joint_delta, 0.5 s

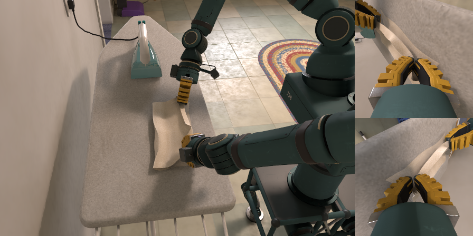R joints 36 46 34 114 21 14 -24, 555 -104 914, 30 68 -67, 10 67 74, 3. L joints 34 47 32 110 17 18 -21, 566 102 913, 26 -69 -67, -7 68 -73, 2. Torso joints 105. Camera 671 619 1514, -10 -73 -68, -99 13 0

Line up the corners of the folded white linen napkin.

R512472506509503519504523 L512473506509503518503525
